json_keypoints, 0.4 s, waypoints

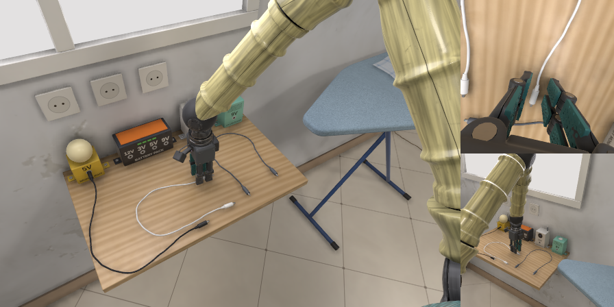R 702 -275 34, 0 0 -100, 89 -45 0, 28. Camera 314 156 752, 38 -56 -73, -79 -61 6
{"arm": {"points": [702.1, -274.8, 154.2, 680.7, -264.4, 34.2, 723.1, -286.0, 34.2]}}

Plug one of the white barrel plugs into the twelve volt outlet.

{"arm": {"points": [702.0, -274.0, 136.4, 680.6, -263.5, 16.4, 722.9, -285.5, 16.4]}}
